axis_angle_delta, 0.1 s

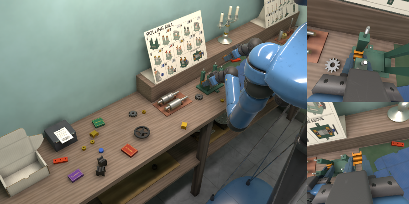R 565 -250 175, 69 0 -73, 1 -100 0, 26. L 567 -87 60, 69 1 -73, 1 -100 0, 26. Base. Camera -368 1095 1224, 57 -47 -67, -63 -78 1

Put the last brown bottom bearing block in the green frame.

right position: 0.0 0.0 0.0; gripper: 0.1
left position: 0.0 0.0 -0.1; rotation: 0.41 0.37 0.83 0.1; gripper: 5.1
base: 0.0 0.0 0.0
